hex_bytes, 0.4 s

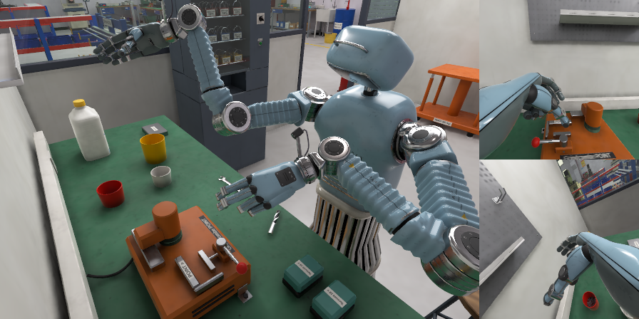R -362 153 820, -56 36 -74, -76 13 64, 108, tips 16 23 126, 25 155 127, 7 155 127, -11 156 122, -28 156 103. L -19 421 509, -57 74 37, 71 22 67, 48, tips 16 -54 128, 26 -119 127, 7 -119 127, -10 -63 71, -21 -61 62. Camera 702, -1 53 85, 100 2 0

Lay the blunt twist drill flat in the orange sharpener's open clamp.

8819087CF7FF8008000008008008008008008008008008008008008008008008008D3A80AD2654682AE69218018028018007F28008007F98008078028048018007EE
